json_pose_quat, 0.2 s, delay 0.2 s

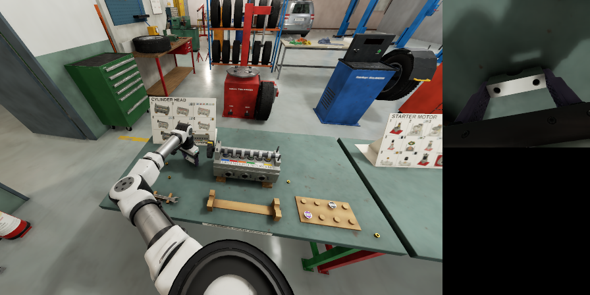R 791 267 822, 2 0 -100, 45 89 1, 80. Base. Camera 251 11 1477, 71 10 -69, 14 -99 0
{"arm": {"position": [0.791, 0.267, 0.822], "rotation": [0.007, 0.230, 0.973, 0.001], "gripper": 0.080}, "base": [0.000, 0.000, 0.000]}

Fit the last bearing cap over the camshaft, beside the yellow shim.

{"arm": {"position": [0.791, 0.265, 0.853], "rotation": [0.006, 0.235, 0.972, 0.001], "gripper": 0.070}}
